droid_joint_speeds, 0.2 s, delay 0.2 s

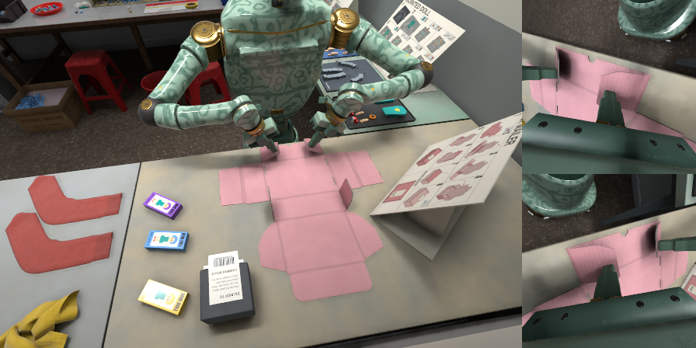R joints 78 43 -78 127 101 -82 103, 399 -59 45, -1 46 -89, 0 89 46, 0. L joints 79 49 -79 129 101 -79 99, 397 86 42, 0 -46 -89, 1 89 -46, 0. Torso joints 229. Base. Camera 989 -172 681, -60 6 -79, 15 99 -3

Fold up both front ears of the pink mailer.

[0.18, 0.05, 0.09, 0.07, 0.37, -0.31, -0.72, 1.00, 0.19, -0.21, 0.11, -0.37, 0.40, -0.36, -0.90, 1.00, -0.001, 0.000, 0.000, 0.00]
